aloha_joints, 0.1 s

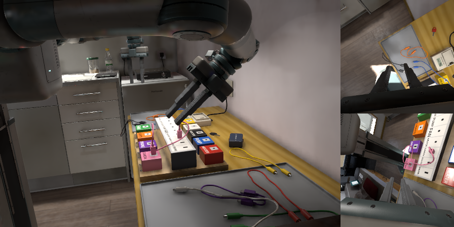R joints 90 34 -103 93 131 -97 -38, 459 -164 195, -72 10 -69, 70 11 -71, 24. L joints 97 89 -96 127 -89 91 -73, 398 491 213, 0 0 -100, 94 -35 0, 46. Torso joints 709. Base. Camera 334 -862 400, 16 95 -26, 98 -18 -6
[1.695, 1.560, -1.669, 2.212, -1.555, 1.594, -1.280, 0.36, 1.564, 0.597, -1.803, 1.616, 2.287, -1.687, -0.659, 0.18, 0.709, 0.000, 0.000, 0.000]

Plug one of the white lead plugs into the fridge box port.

[1.692, 1.560, -1.672, 2.211, -1.559, 1.589, -1.280, 0.36, 1.601, 0.631, -1.886, 1.611, 2.308, -1.663, -0.416, 0.18, 0.711, 0.000, 0.000, 0.000]
